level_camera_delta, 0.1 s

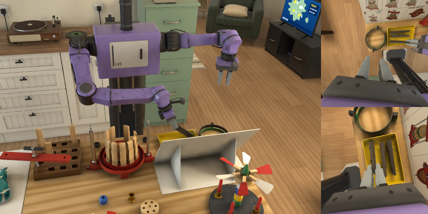R 101 919 1205, 38 92 9, 23 0 -97, 11. L 326 686 1252, -1 100 0, -100 -1 4, 28. Base. Camera 1019, 2 56 83, 100 -3 0

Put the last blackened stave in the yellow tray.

R482528496497500511489 L501501500 B500500500
